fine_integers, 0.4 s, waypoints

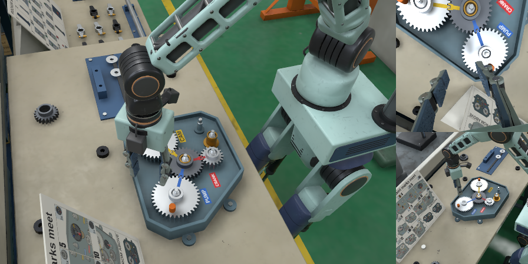R 495 76 131, -2 0 -100, -79 62 1, 56. Base. Camera 605 551 828, -27 -60 -75, -94 34 7
49520,7617,13123,13670,-28095,-74,5555,0,0,0

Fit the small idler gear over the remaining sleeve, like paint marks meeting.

56650,-4971,12679,19421,-24061,324,5555,4,3,0
